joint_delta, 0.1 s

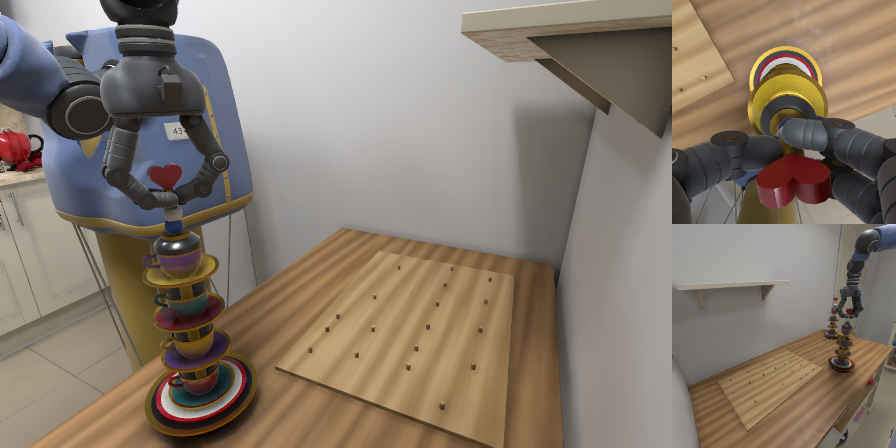R joints 151 55 -133 133 -77 29 -87, 530 -347 338, 0 0 -100, -41 -91 0, 0, tips 0 -12 158, 15 8 159, -15 12 161. Torso joints 662. Base. Camera 954 -622 475, -50 79 -35, 85 53 -1

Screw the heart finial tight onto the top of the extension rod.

R495504506499495500743500t500510494i500495497m500486493 B500500500
